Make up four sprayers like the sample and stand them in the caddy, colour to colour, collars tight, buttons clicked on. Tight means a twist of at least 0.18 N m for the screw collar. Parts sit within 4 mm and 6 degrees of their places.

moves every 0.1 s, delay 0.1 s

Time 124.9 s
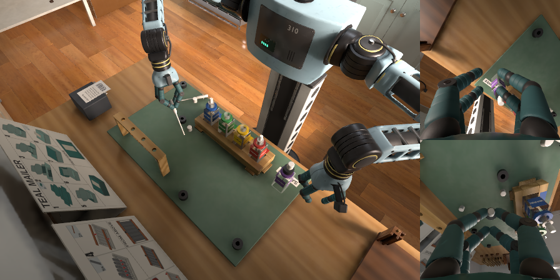C557 R472670402510598482589499547008t518490631i519514631m481506631r481493631e460594483 L570659313501600500400501508024t518520631i519480631m481480631r481520631e642618336

R564455485535498519500e541448401
R567457484534498518500
R569459484533498517500
R571461484531499516500
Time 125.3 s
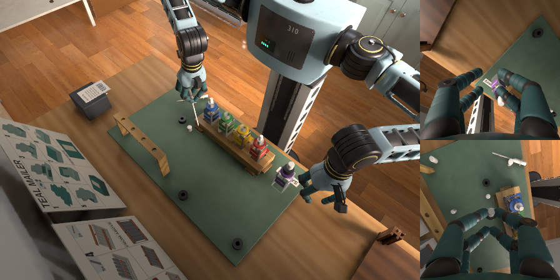C557 R491656398489598519588501548008t518490631i519514631m481506631r481493631e474579453 L570659313501600500400501508024t518520631i519480631m481480631r481520631e642618336

R570468485527499514500
R565476487522499511500
R552490491517499508500
R537501495511499505500
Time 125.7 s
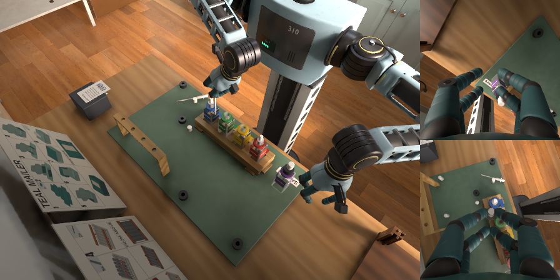C557 R511645393474586545587501549008t518490631i519514631m481506631r481493631e493578433 L570659313500600500400500508024t518520631i519480631m481480631r481520631e641618336

R522506498
R510505500503499501500
R504502501501500500500
hold
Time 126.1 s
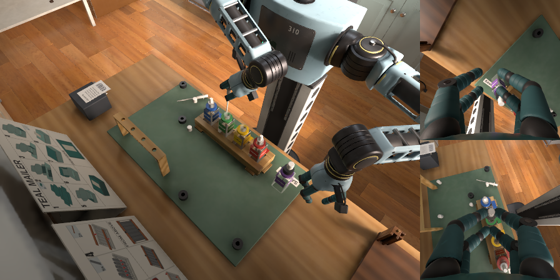C557 R519647392471581551587500549008t518490631i519514631m481506631r481493631e498580428 L570659313500600500400500508024t518520631i519480631m481480631r481520631e641618336

hold
hold
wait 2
R499500503
hold
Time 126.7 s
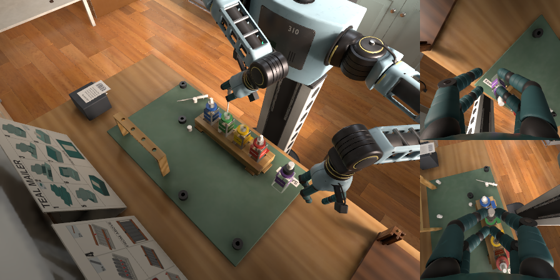C557 R519647392471581551587500549008t518490631i519514631m481506631r481493631e498580428 L570659313500600500400500508024t518520631i519480631m481480631r481520631e642618336

hold
hold
hold
R500505503
R500512504500499500500t500502499i500495498m500497499r500503499
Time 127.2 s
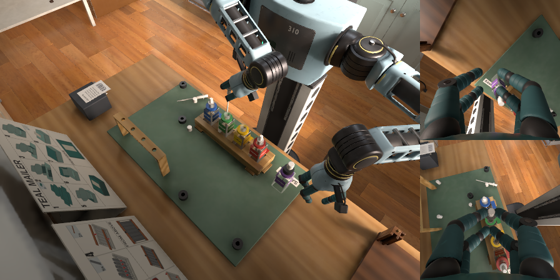C557 R519647393471581551587500549008t518490631i519514631m481506631r481493631e498580428 L570659313500600500400500508024t518520631i519480631m481480631r481520631e642618336

R500518504r500502499
R500522503
R500525502i500496499
R500527502
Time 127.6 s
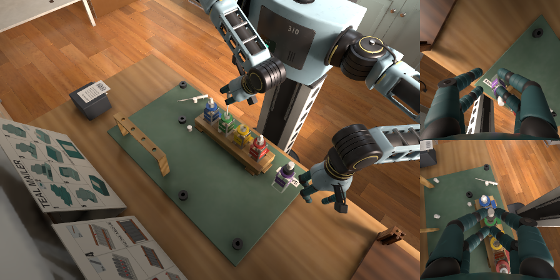C557 R519653393471581551587500550008t518489631i519514631m481506631r481492631e498582427 L570659313500600500400500508024t518520631i519480631m481480631r481520631e642618336

R501530501
R501532501
R501534500499500500500
R501534500
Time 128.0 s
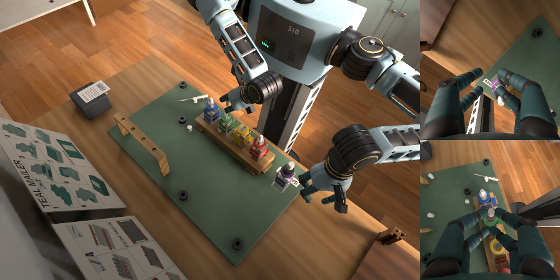C557 R519662393471580552587500550008t518490631i519514631m481506631r481492631e498586425 L570659313500600500400500508024t518520631i519480631m481480631r481520631e642618336

R500531500m500498499
R500528501
R500525501
R500522502e496518494
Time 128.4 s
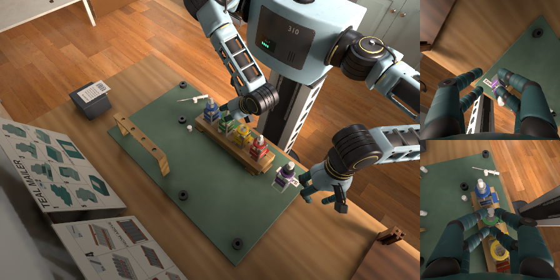C557 R519673393471581551587500550008t518490631i519514631m481506631r481492631e498592421 L570659313500600500400500508024t518520631i519480631m481480631r481520631e642618336

R501518502e495518495
R500514502
hold
R500504501
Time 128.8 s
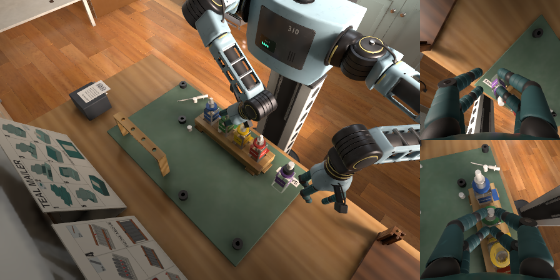C557 R519678393471581551587500550008t518490631i519514631m481506631r481493631e497596420 L570659313500600500400500508024t518520631i519480631m481480631r481520631e642618336

hold
hold
hold
Rt500502499i500497498r500502499
Rt500501500i500499500m500499500r500501500
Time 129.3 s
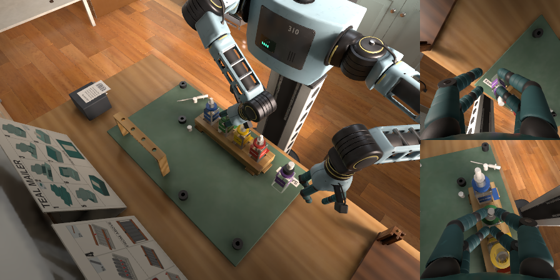C557 R519679393471581551587500550008t518490631i519514631m481506631r481493631e497597420 L570659313500600500400500508024t518520631i519480631m481480631r481520631e642618336

Rt500499500i500501500m500501500r500499500
Rt500496500i500503500m500504500r500497500
Rt500494500i500505500m500506500r500494500
Rt500491500i500509500m500512500r500489500
